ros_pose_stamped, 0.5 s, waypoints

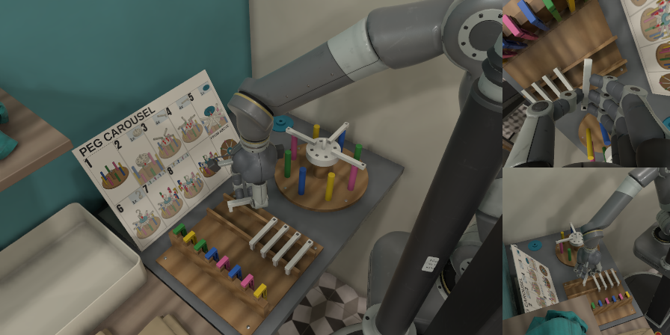R 214 464 119, 3 6 -100, 87 48 6, 6, tips 0 -16 175, 30 13 177, 0 13 178, -30 12 178. Base. Camera -388 292 847, 68 20 -71, 24 -97 -4
pose: {position: {x: 0.2139, y: 0.4641, z: 0.1189}, orientation: {x: -0.508, y: -0.861, z: -0.033, w: 0.001}}
gripper: {position: 0.0055}
thumb: {thumb_x: 0.0000, thumb_y: -0.0163, thumb_z: 0.1750}
index: {index_x: 0.0303, index_y: 0.0135, index_z: 0.1775}
middle: {middle_x: 0.0000, middle_y: 0.0126, middle_z: 0.1775}
ring: {ring_x: -0.0303, ring_y: 0.0121, ring_z: 0.1775}
base: {forward: 0.0000, left: 0.0000, turn_left: 0.000}

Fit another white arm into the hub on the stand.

pose: {position: {x: 0.2529, y: 0.4357, z: 0.1660}, orientation: {x: -0.866, y: -0.500, z: 0.002, w: -0.001}}
gripper: {position: 0.0000}
thumb: {thumb_x: 0.0000, thumb_y: 0.0139, thumb_z: 0.1586}
index: {index_x: 0.0303, index_y: -0.0020, index_z: 0.1706}
middle: {middle_x: 0.0000, middle_y: -0.0030, middle_z: 0.1708}
ring: {ring_x: -0.0303, ring_y: -0.0038, ring_z: 0.1707}
base: {forward: 0.0001, left: 0.0000, turn_left: 0.001}
